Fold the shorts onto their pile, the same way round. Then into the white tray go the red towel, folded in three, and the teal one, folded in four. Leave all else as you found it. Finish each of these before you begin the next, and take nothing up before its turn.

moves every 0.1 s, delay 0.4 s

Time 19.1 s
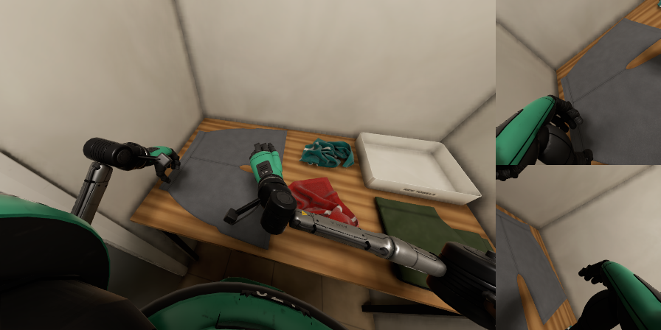C549 R509598331521582552470454584096t515488623i521606624m504606625r487607622l472604602e586579254 L434605338499600500483500401042t515481624i521425625m504425625r488424622l473422609e404593237 E514546

R497511465485510507500e499502500
R498507473488508505500e499500500
R498505482492506503500e499499501
R498503490496503502500
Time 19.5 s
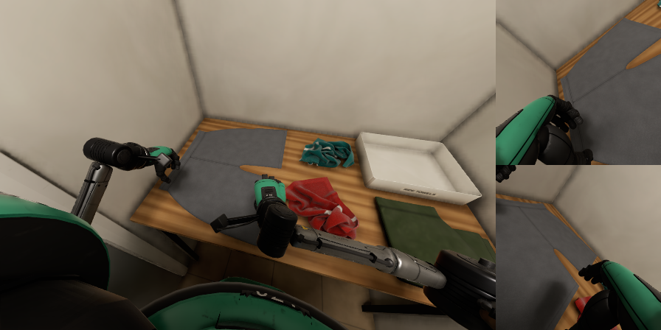C549 R507609309506598516500484599096t515488623i521606624m504606625r487607622l472604602e585582252 L434605338499600500483499401042t515481624i521425625m504425625r488424622l473422609e404593237 E514546

hold
R499501498
R499501499500500499500
hold
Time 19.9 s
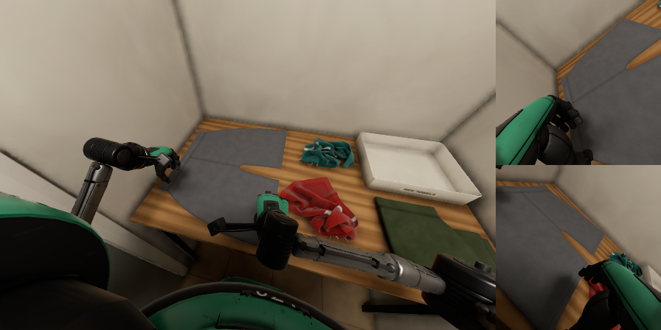C549 R507612299500600501511499599096t515488623i521606624m504606625r487607622l472604602e584583251 L434605338499600500483500401042t515481624i521425625m504425625r488424622l473422609e404593237 E514546

Rr500498500l500499501
R500503498t500505502i500497501m500498500 L498504499
R500505498t500502501m500497500r500498500l500499501 L495507501i500501500
R500508498t500504501i500496501m500495500r500496500l500498501 L492510503
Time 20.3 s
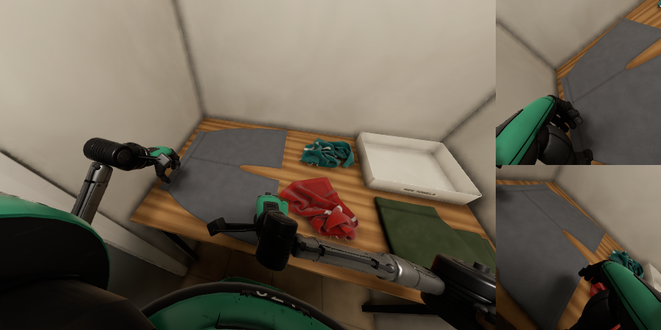C549 R507612298500600500511500599096t515488623i521606624m504606625r487607622l472604602e584583250 L434606338499600500483499401042t515481624i521425625m504425625r488424622l473422609e404593237 E514546

R499510497t500506501i500496501m500498500r500494500l500495503 L490513505t500498500r500501500l500501500
R499512497t500521503i500489502m500495500r500494500l500496502 L488516507t500499500m500501500
R499513497t500504500i500496500m500495500r500497500l500497501 L486517508t500499500r500501500
R499513498t500504499i500493499m500490500r500495500l500497501 L486518508
